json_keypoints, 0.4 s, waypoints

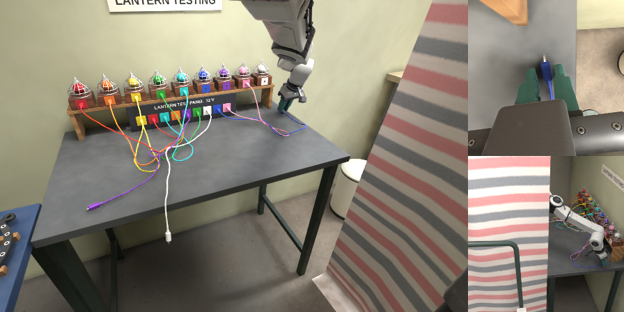R 876 -450 848, 37 5 -93, 13 -99 0, 22. Base. Camera -33 187 1309, 76 -33 -56, -39 -92 1
{"arm": {"points": [831.1, -455.3, 959.0, 873.3, -428.9, 847.9, 878.8, -470.4, 847.9]}, "base": [0.0, 0.0, 0.000]}

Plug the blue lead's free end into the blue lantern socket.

{"arm": {"points": [820.7, -453.9, 948.9, 872.8, -428.9, 841.7, 879.4, -470.2, 843.4]}}
